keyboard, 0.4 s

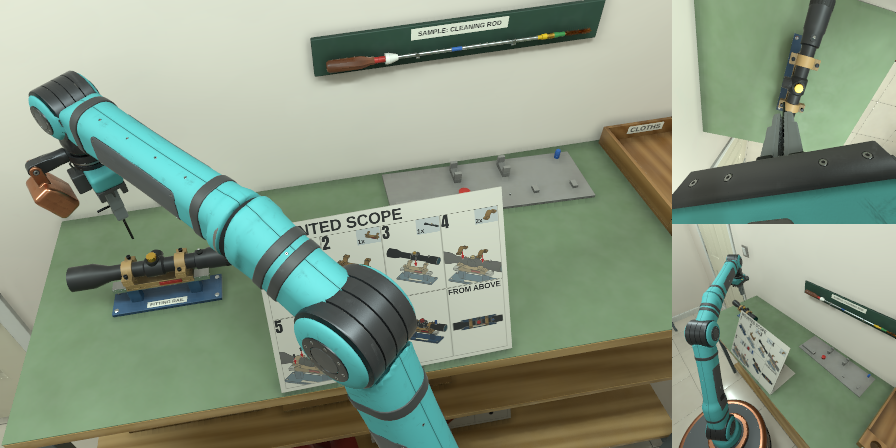R -435 679 717, 1 100 0, 59 0 -81, 4. Base. Camera 1757, -5 72 70, 100 7 0

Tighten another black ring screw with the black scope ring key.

> a14 f10 s2 q39
